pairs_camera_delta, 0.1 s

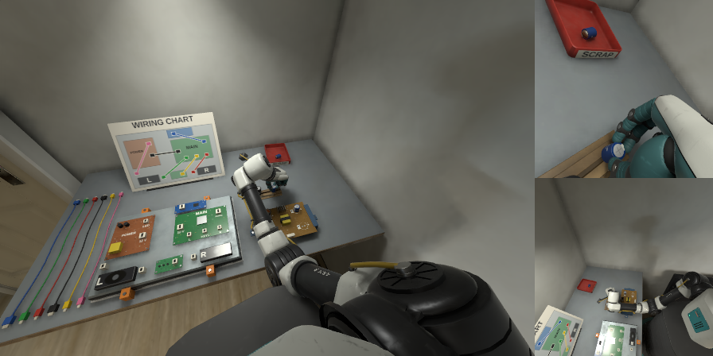R 29 37 785, -1 69 72, 69 -51 51, 13, tips 16 31 124, 24 61 125, 6 58 125, -10 40 62, -21 39 56. Base. Head -25 45. Camera 636, 1 -69 -72

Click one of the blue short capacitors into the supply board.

position x=+0 y=-2 z=-1 grip=-13 thumb thumb_x=+1 thumb_y=+17 thumb_z=-5 index index_x=-2 index_y=-7 index_z=-2 middle middle_x=+0 middle_y=-9 middle_z=-4 ring ring_x=+0 ring_y=+0 ring_z=-2 little little_x=+0 little_y=+0 little_z=-2 | base forward=+0 left=+0 turn_left=+0.0 | head pan=-0.1 tilt=+0.0
